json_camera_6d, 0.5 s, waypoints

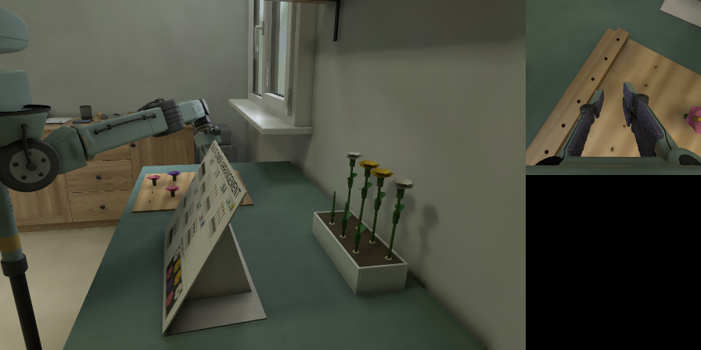R -172 -20 1281, 31 95 -8, -75 19 -64, 31. Base. Camera 465, 2 -95 -31
{"arm": {"position": [-0.172, -0.020, 1.281], "rotation": [0.589, -0.263, -0.764, -0.745, 0.189, -0.640], "gripper": 0.031}, "base": [0.000, 0.000, 0.000]}

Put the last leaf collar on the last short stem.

{"arm": {"position": [-0.172, -0.020, 1.281], "rotation": [0.589, -0.264, -0.764, -0.745, 0.188, -0.640], "gripper": 0.031}, "base": [-0.001, 0.085, 0.000]}
